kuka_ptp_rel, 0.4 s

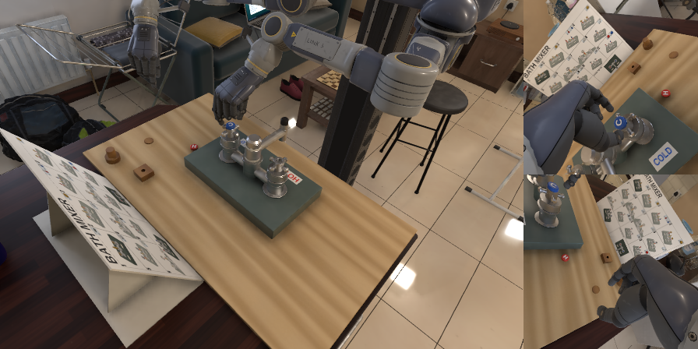R joints 74 81 -74 82 102 -75 -39, 504 -360 188, 0 1 -100, 71 71 1, 24, tips 15 20 125, 15 74 126, 7 43 74, -10 40 66, -22 39 59. L joints 6 98 -92 95 60 -78 79, 470 -85 189, 2 1 -100, -97 26 -2, 21, tips 15 -22 125, 15 -72 126, 6 -43 74, -10 -40 65, -21 -40 59. Torso joints 651. Base. Camera 938 414 713, -53 -43 -73, -68 72 7

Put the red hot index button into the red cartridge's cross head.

R: PTP_REL {A1 -0.03, A2 -0.51, A3 -0.44, A4 0.95, A5 -0.81, A6 0.81, A7 1.24}
R: GRIP(20.6)
R: SET_thumb({thumb_x 0.1, thumb_y 2.9, thumb_z -1.0})
R: SET_index({index_x 0.1, index_y -4.8, index_z -1.0})
L: PTP_REL {A1 0.16, A2 0.56, A3 0.81, A4 0.16, A5 0.70, A6 -0.63, A7 -0.38}
L: GRIP(21.3)
L: SET_little({little_x 0.0, little_y 1.0, little_z 1.1})
